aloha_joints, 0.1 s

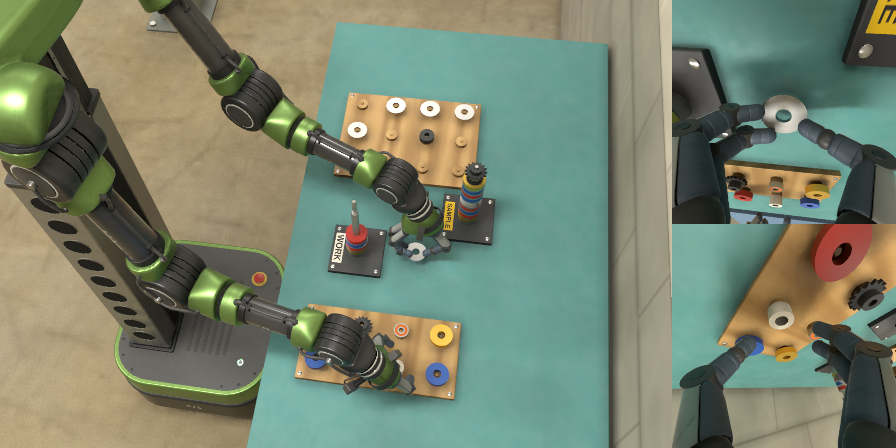R joints 14 11 86 1 -57 -138, 622 -290 63, 23 41 -88, -70 70 14, 62, tips 0 -40 146, 12 39 147, -12 39 147. L joints -21 25 61 -3 -48 -157, 630 -14 13, -8 -19 -98, 100 -6 -7, 26, tips 0 23 129, 12 -27 132, -12 -14 128. Torso joints 719. Base. Camera 672 -815 1604, -13 47 -87, 99 16 -6
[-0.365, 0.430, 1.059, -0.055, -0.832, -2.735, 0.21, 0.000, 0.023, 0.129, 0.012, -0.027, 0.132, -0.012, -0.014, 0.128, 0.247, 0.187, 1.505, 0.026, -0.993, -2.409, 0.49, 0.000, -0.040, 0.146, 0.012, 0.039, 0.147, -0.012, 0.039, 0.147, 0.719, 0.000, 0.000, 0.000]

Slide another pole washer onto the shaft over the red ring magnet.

[-0.346, 0.406, 1.135, -0.059, -0.886, -2.729, 0.09, 0.000, 0.012, 0.124, 0.012, -0.013, 0.127, -0.012, -0.014, 0.128, 0.246, 0.187, 1.505, 0.026, -0.993, -2.409, 0.50, 0.000, -0.040, 0.146, 0.012, 0.039, 0.147, -0.012, 0.039, 0.146, 0.719, 0.000, 0.000, 0.000]
